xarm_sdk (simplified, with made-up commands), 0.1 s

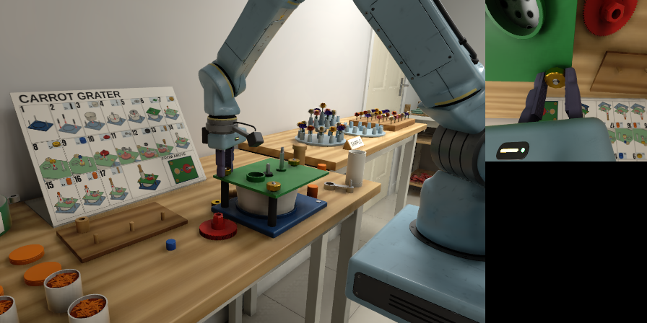R 491 201 106, 0 0 -100, -24 97 0, 25. Camera -3 691 328, 64 -72 -28, -75 -67 2
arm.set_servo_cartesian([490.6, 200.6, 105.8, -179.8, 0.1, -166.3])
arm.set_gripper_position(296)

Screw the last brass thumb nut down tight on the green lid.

arm.set_servo_cartesian([496.9, 200.5, 105.8, -179.8, 0.1, -193.3])
arm.set_gripper_position(225)
